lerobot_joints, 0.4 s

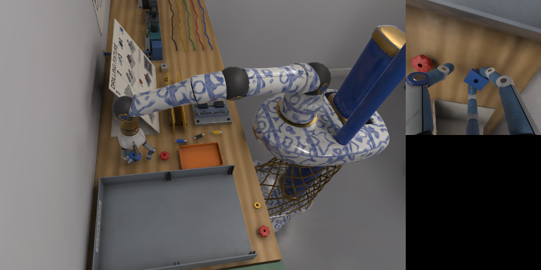R joints -18 72 -32 46 33 69 11, 692 64 33, 0 0 -100, 95 -31 0, 47, tips 0 -49 147, 22 10 153, -20 9 151. Torso joints 590. Base. Camera 607 651 910, -16 -59 -79, -98 17 7
{"j1.pos": -17.5, "j2.pos": 71.5, "j3.pos": -32.1, "j4.pos": 46.3, "j5.pos": 32.8, "j6.pos": 69.1, "j7.pos": 11.2, "grip.pos": 33, "thumb_x.pos": 0.0, "thumb_y.pos": -48.7, "thumb_z.pos": 146.8, "index_x.pos": 21.5, "index_y.pos": 10.4, "index_z.pos": 152.5, "middle_x.pos": -20.1, "middle_y.pos": 8.8, "middle_z.pos": 151.4, "t1.pos": 590.3, "forward.pos": 0.0, "left.pos": 0.0, "turn_left.pos": 0.0}

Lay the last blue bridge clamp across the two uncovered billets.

{"j1.pos": -22.6, "j2.pos": 57.3, "j3.pos": -37.4, "j4.pos": 67.7, "j5.pos": 34.3, "j6.pos": 65.5, "j7.pos": 11.9, "grip.pos": 23, "thumb_x.pos": 0.0, "thumb_y.pos": -48.3, "thumb_z.pos": 146.5, "index_x.pos": 11.8, "index_y.pos": 8.2, "index_z.pos": 149.9, "middle_x.pos": -10.7, "middle_y.pos": 7.0, "middle_z.pos": 148.7, "t1.pos": 590.5, "forward.pos": 0.0, "left.pos": 0.0, "turn_left.pos": 0.0}
